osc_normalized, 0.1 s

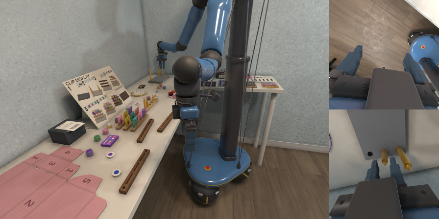R 376 -657 112, 0 0 -100, 90 -43 0, 27. L 307 677 146, 0 0 -100, 0 -100 0, 94. Base. Camera 373 1142 473, 1 -90 -43, -100 3 -7

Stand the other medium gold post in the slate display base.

[0.016, 0.102, 0.051, 0.000, 0.000, 0.000, 0.42, 0.000, 0.000, 0.000, 0.000, 0.000, 0.000, -1.00, 0.000, 0.000, 0.000]
